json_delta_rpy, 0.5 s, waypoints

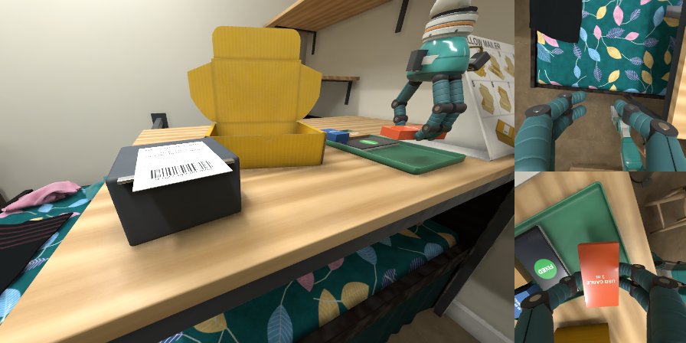R 374 -481 911, 0 0 -100, -92 39 0, 44, tips 0 -31 145, 12 31 146, -12 31 146. L 437 321 984, 18 0 -98, 1 -100 0, 39, tips 0 29 145, 12 -28 146, -12 -28 146. Base. Head -26 24. Camera 183 -40 980, 82 -40 -41, -44 -90 0

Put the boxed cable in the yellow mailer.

{"right": {"position": {"x": 60.8, "y": 94.7, "z": 43.5}, "rotation": {"roll": -0.5, "pitch": 0.0, "yaw": -28.4}, "grip": 0.24, "thumb": {"thumb_x": 0.0, "thumb_y": 17.7, "thumb_z": -4.8}, "index": {"index_x": 0.0, "index_y": -13.8, "index_z": -3.0}, "middle": {"middle_x": 0.0, "middle_y": -14.8, "middle_z": -3.1}}, "left": {"position": {"x": 0.1, "y": 0.0, "z": -0.1}, "thumb": {"thumb_x": 0.0, "thumb_y": 0.3, "thumb_z": 0.1}, "index": {"index_x": 0.0, "index_y": -0.8, "index_z": -0.1}, "middle": {"middle_x": 0.0, "middle_y": -0.6, "middle_z": -0.1}}, "head": {"pan": 0.0, "tilt": 0.1}}
